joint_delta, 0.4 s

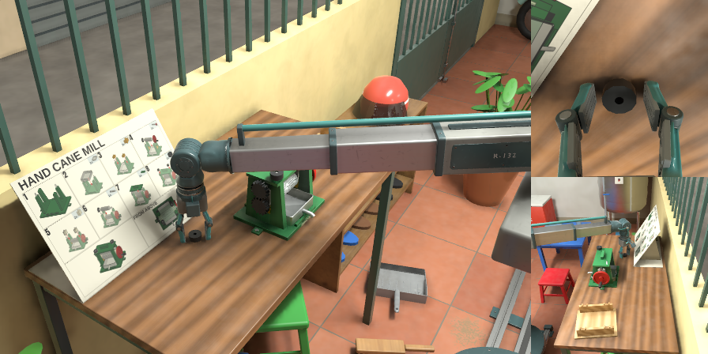R joints -29 85 202 202 0 -85 75, 803 414 18, 0 0 -100, -72 -69 0, 50. Torso joints 637. Camera 77 1194 883, 46 -70 -55, -84 -55 0

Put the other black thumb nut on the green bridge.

R500500500500500500500472
